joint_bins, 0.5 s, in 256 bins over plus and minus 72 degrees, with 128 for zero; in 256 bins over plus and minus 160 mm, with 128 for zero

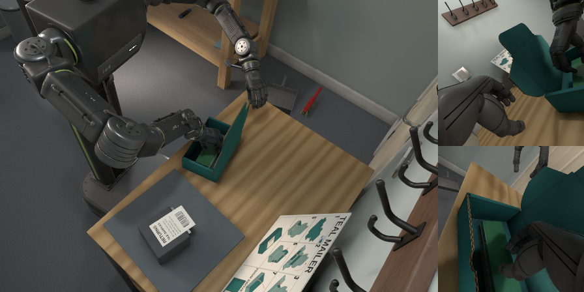R joints 86 15 -126 105 27 -39 79, 438 47 871, 4 -2 -100, 66 75 1, 26, tips 13 21 104, 18 59 106, 4 59 105, -11 59 102, -23 61 92. L joints 9 67 -30 109 100 -21 -43, 488 245 948, 32 -32 -89, -64 62 -45, 35, tips 12 -16 105, 17 -63 105, 3 -63 106, -11 -63 102, -23 -65 92. Torso joints 797. Base. Camera 759 -546 1868, -25 51 -83, 85 52 7

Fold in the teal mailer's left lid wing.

129 127 123 123 127 142 120 82 128 128 128 128 128 128 128 128 128 128 128 128 128 128 128 128 130 121 140 100 135 157 109 128 128 128 128 128 128 128 128 128 128 128 128 128 128 128 127 128 128 128
